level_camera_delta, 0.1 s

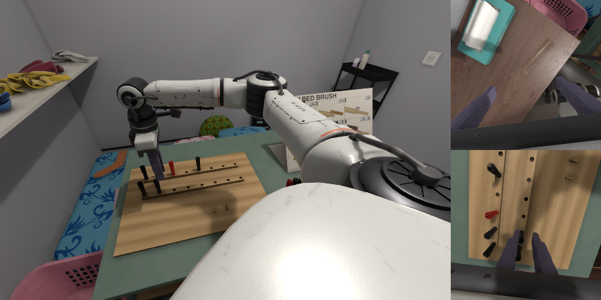R -207 424 424, 1 100 -1, 24 -1 -97, 26. L -566 263 -161, 0 100 0, 57 0 82, 128. Base. Head -55 38. Camera 1307, 0 62 79, 100 0 0

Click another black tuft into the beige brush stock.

R477514503501500501500 L500500500 B500500500
